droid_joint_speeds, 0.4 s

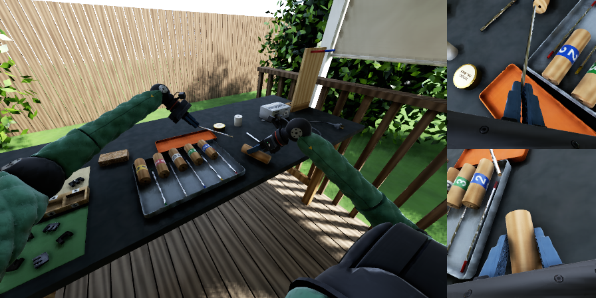R joints -7 54 24 132 -101 74 6, 597 -441 40, 60 47 -65, 44 -87 -22, 39. L joints 82 4 -72 62 -64 83 -97, 843 -272 97, -40 -59 -70, -53 77 -35, 5. Torso joints 478. Camera 139 -48 455, 72 -39 -57, -48 -88 0

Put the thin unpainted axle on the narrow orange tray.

[0.00, 0.00, 0.00, 0.00, 0.00, 0.00, 0.00, 1.00, -0.01, 0.27, -0.05, 0.33, -0.03, -0.31, 0.69, 1.00, 0.000]
